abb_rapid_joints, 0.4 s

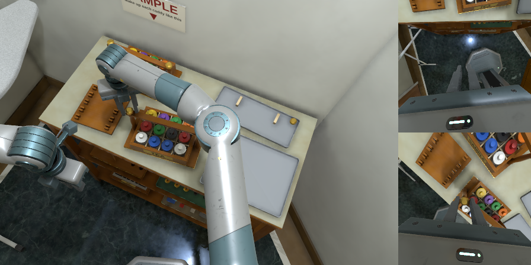R joints 98 -3 -98 60 -79 86 -137, 685 100 151, 0 0 -100, 32 -95 0, 32. L joints 111 45 -87 137 -67 91 -100, 393 181 247, 0 0 -100, -23 -97 0, 17. Torso joints 658. Base. Camera 175 -137 1087, 43 0 -90, 7 -100 3
T_ROB_R: MoveAbsJ [97.9,-3.2,-98.4,59.5,-78.8,86.2,-137.2], vmax, fine, tool0;
T_ROB_R: g_MoveTo 32.1;
T_ROB_L: MoveAbsJ [110.7,44.5,-87.2,137.4,-67.5,90.8,-99.7], vmax, fine, tool0;
T_ROB_L: g_MoveTo 17.0;
Set_torso [658.1];
Set_base [0.0,0.0,0.0];

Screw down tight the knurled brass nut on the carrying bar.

T_ROB_R: MoveAbsJ [97.8,-3.3,-98.3,59.1,-78.8,86.3,-138.7], vmax, fine, tool0;
T_ROB_R: g_MoveTo 0.1;
